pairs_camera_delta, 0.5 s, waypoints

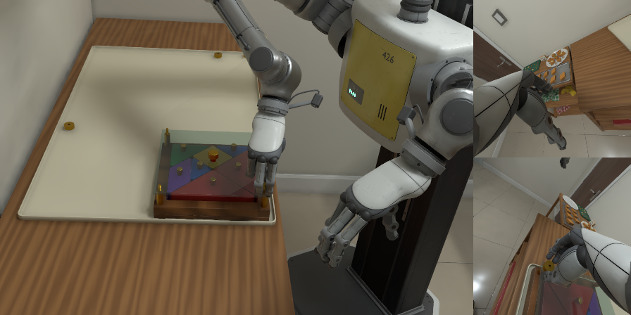R 63 55 1181, -7 82 57, -25 53 -81, 26, tips 15 30 135, 26 72 136, 7 72 135, -11 43 71. L 185 125 852, -6 82 57, 90 -20 39, 104, tips 9 10 133, 25 -112 135, 6 -113 135, -11 -113 131. Base. Camera 810, 6 -82 -57

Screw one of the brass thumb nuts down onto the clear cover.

R: position x=+0 y=+3 z=+2 rotation rx=-0.2 ry=+0.5 rz=-0.1 grip=-21 thumb thumb_x=+1 thumb_y=+14 thumb_z=-4 index index_x=-2 index_y=-9 index_z=-2 middle middle_x=-1 middle_y=-7 middle_z=-2 ring ring_x=+0 ring_y=+0 ring_z=-3 | L: position x=+0 y=+0 z=+0 rotation rx=-0.1 ry=+0.0 rz=+0.0 | base forward=+0 left=+0 turn_left=+0.0
